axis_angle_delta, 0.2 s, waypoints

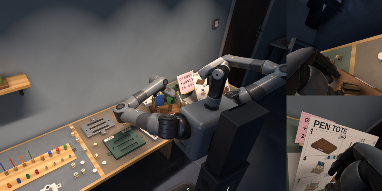R 419 -400 242, -1 0 -100, 82 -57 -1, 15, tips 17 31 124, 25 63 125, 6 62 125, -13 41 66. L 487 -95 146, 25 -20 -95, 60 80 -1, 25, tips 17 -26 123, 25 -67 125, 6 -67 124, -13 -41 67. Base. Camera -445 654 1012, 71 -41 -57, -48 -88 2

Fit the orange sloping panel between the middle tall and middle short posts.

right position: 0.0 0.0 0.0; rotation: -0.92 -0.31 -0.23 0.1; gripper: 1.5; thumb: 0.0 0.0 0.0; index: 0.0 0.0 0.0; middle: 0.0 0.0 0.0; ring: 0.0 0.0 0.0
left position: -1.0 4.3 -0.3; rotation: 0.03 0.06 -1.00 10.1; gripper: 2.4; thumb: 0.0 0.0 0.0; index: 0.0 0.0 0.0; middle: 0.0 0.0 0.0; ring: 0.0 0.0 -0.1
base: 0.0 0.0 0.0
